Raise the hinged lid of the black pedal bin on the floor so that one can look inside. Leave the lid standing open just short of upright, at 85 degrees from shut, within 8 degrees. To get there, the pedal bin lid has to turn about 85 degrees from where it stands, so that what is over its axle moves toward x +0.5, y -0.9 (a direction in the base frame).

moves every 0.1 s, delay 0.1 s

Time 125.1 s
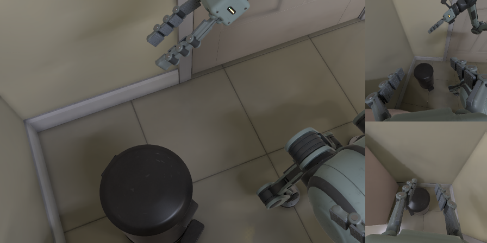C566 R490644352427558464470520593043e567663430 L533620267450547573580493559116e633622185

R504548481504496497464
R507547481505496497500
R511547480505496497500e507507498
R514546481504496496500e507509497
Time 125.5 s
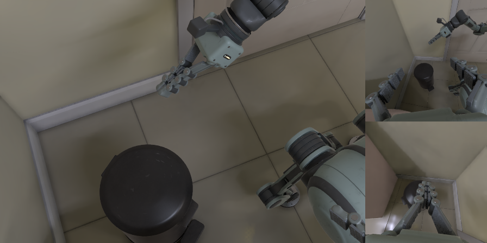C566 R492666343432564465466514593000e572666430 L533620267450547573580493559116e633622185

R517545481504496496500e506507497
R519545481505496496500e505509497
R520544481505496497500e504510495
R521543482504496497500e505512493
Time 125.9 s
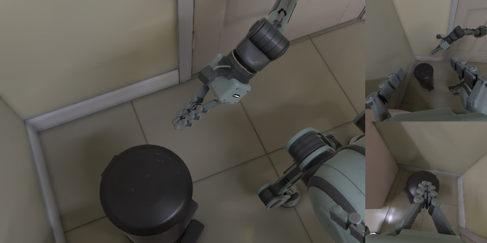C566 R500686335437570466461510592000e575670428 L533620267450547573580493559116e633622185

R521543483504496496500e507515490
R521544483504496496500e508517488
R520545483504496496500e509517487
R520545483504496496500e509517486
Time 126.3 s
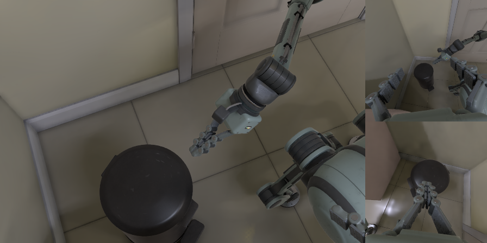C566 R509706327443575467456506590000e578677424 L533620267450547573580493559116e633622185

R518545484504496497500e509517485
R516546484504496497500e509516485
R514546485504496497500e508515484
R512546486504497497500e507514484
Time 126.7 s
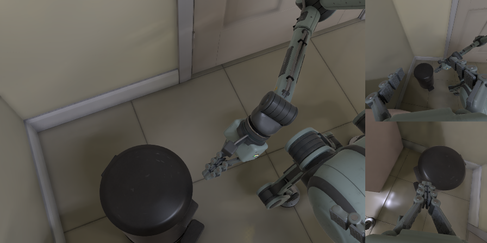C566 R517727319448580469451502587000e582685417 L533620267450547573580493559116e633622185

R509542488503497497500e505513485
R506534490502497497500e503510488
R504524493502498498500
R501515496
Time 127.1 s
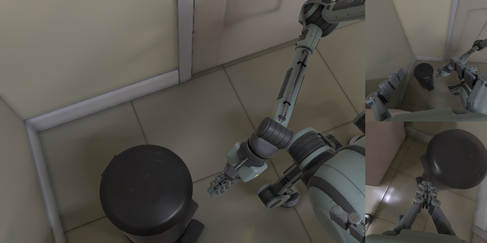C566 R520744314453583471448500585000e584691410 L533620267450547573580493559116e633622185

R500508498
hold
hold
hold
hold
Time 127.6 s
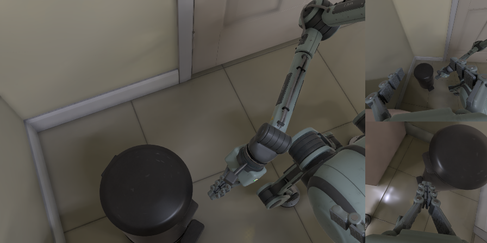C566 R520747313453584471447500585000e584692408 L533620267450547573580493559116e633622185

R498504499
R495509496
R490515492
R486519490
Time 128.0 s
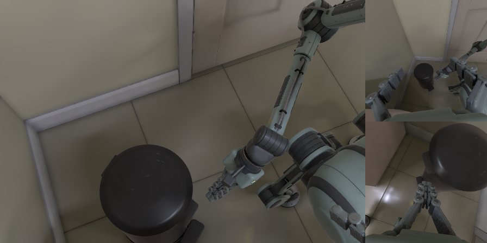C566 R519750312453584471447500585000e584693407 L533620267450547573580493559116e633622185

R485520490
R486518491e495506484
R490513493e497505488
R494508496e497503493
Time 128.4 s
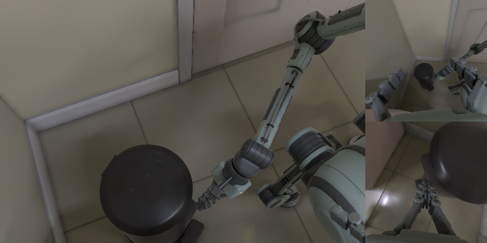C566 R512758308453584471447500585000e581696400 L533620267450547573580493559116e633622185

R497501498e498501497
R499493499e499499500
R500484501e498498503
R499476501500502500500e498498504
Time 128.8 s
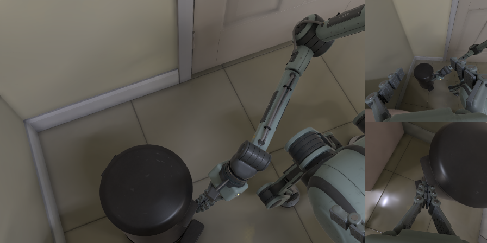C566 R511758307453584471447500585000e580696398 L533620267450547573580493559116e633622185

R496466502500503501500e496497503
R494459503500503501500e493495504
R490455505499504501500e489495504
R486454507499504502500e487495503
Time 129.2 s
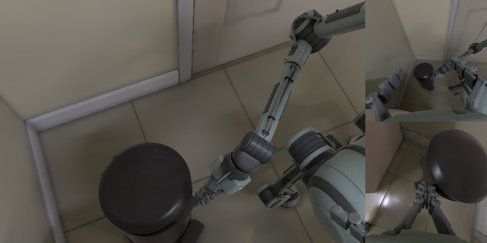C566 R510742308452583473451500587000e578695400 L533620267450547573580493559116e633622185

R482455509500504502500e485493502
R479456510499504502500e482492501
R476457512499504502500e481491502
R473459514500504501500e480490501
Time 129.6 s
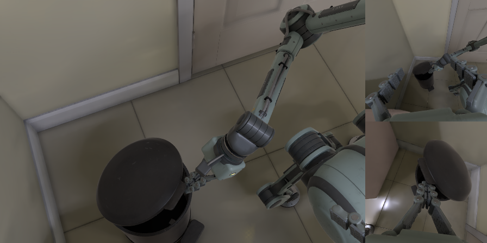C566 R502723313449582475456500590000e572692402 L533620267450547573580493559116e633622185

R471462515499504501500e480489501
R469465517499504502500e481489503
R467469519500504502500e481488503
R465471520500504502500e482487502
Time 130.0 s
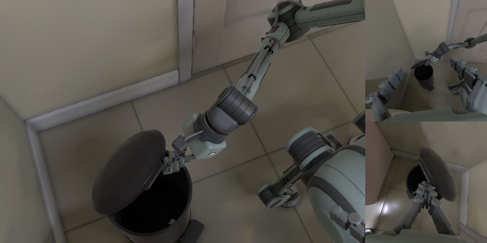C566 R490706320446581478462500592000e563687403 L533620267450547573580493559116e633622185

R463475521499504501500e484487502
R463478522499504501500e485488502
R465483521500504502500e487489502
R469488518500503502500e489491502
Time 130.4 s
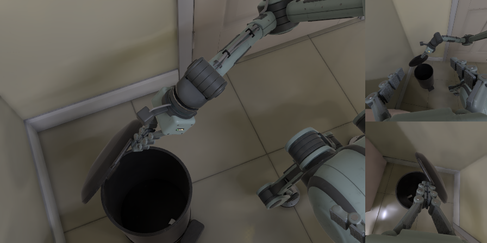C566 R474696329444580480468500595000e556681404 L533620267450547573580493559116e633622185

R474491515500502501500e492493501
R480495512500502501500
R486497509500502501500
R492499505
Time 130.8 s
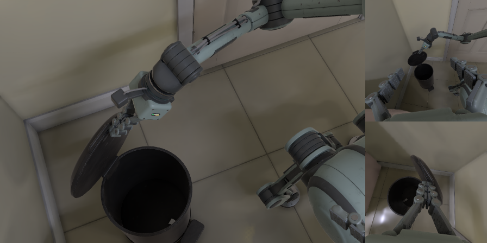C566 R463693336442579482471500596000e552678404 L533620267450547573580493559116e633622185

R497499502
hold
R500500500
hold
R501500500
R505497499
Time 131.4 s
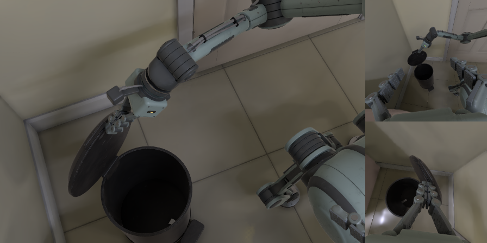C566 R462692337442579482471500596000e551677404 L533620267450547573580493559116e633622185

R510493498
R518486498
R526481498500500500540
R529477498500500500540e502499504
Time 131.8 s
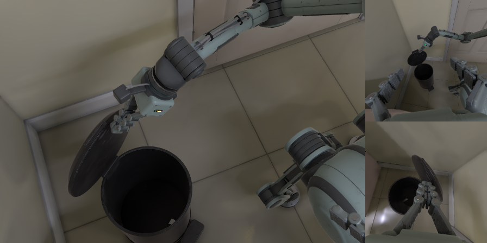C566 R466689336441579482471500596000e552677406 L533620267450547573580493559116e633622185

R529475499500500500540e500499502
R529474500500500499540e498496503
R528474502500500499540e496493504
R525476502500500500540e493483511
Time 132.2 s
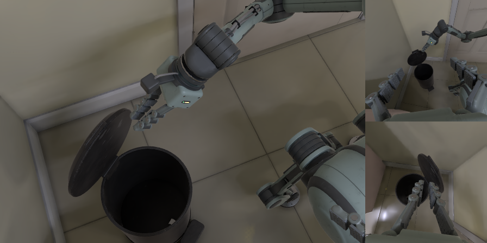C566 R479678335441579482471500596022e552676408 L533620267450547573580493559116e633622185

R520479502500500500540e490474517
R514484502500500499540e491476514
R509491501500500499540e494484508
R504496500500500500538e498492504
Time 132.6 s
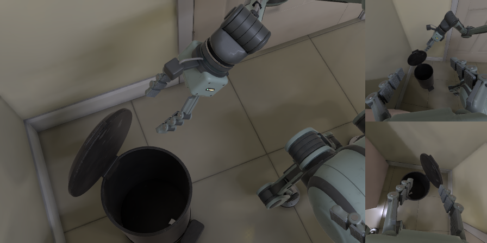C566 R489669336441579482471500596078e549667414 L533620267450547573580493559116e633622185

R501499500500500500500
hold
hold
hold
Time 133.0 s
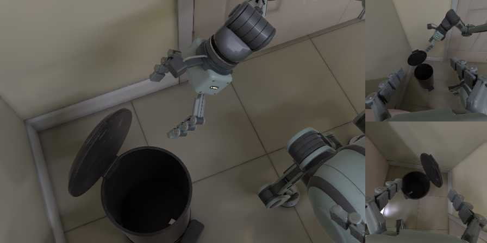C566 R490668336441579483471500596116e549665415 L533620267450547573580493559116e633622185

hold
hold
hold
hold
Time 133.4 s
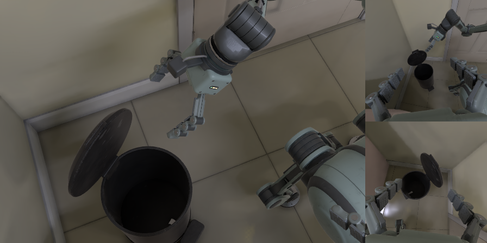C566 R490668336441579483471500596116e549665415 L533620267450547573580493559116e633622185

hold
hold
hold
hold
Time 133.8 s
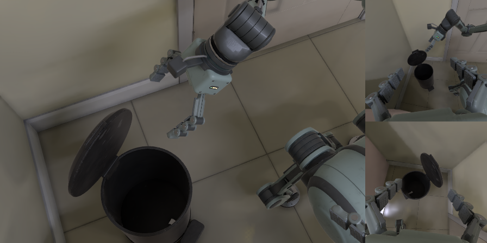C566 R490668336441579482471500596116e549665415 L533620267450547573580493559116e633622185

done
